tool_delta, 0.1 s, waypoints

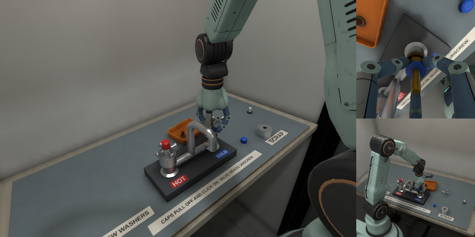R 80 346 495, 0 100 0, 64 0 -77, 27, tips 0 -21 145, 18 10 145, -20 11 145. Base. Camera 456, -4 51 86, 100 8 0

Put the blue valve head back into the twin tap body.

R501500500500500521486t500528483i465485474m536478471 B500500500
